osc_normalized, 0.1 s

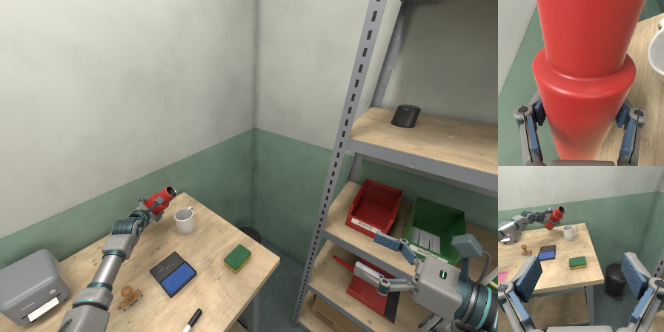R 232 -378 1273, 95 26 -14, 26 -97 -5, 96. L 867 -2 1043, 85 -37 -39, -52 -45 -73, 71. Base. Camera 117 -48 1629, 75 -41 -52, -48 -88 0

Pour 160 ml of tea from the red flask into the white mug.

[0.000, 0.000, 0.000, 0.000, 0.000, 0.000, -1.00, 0.005, 0.010, -0.018, 0.046, -0.008, 0.000, -0.28, 0.000, 0.000, 0.000]
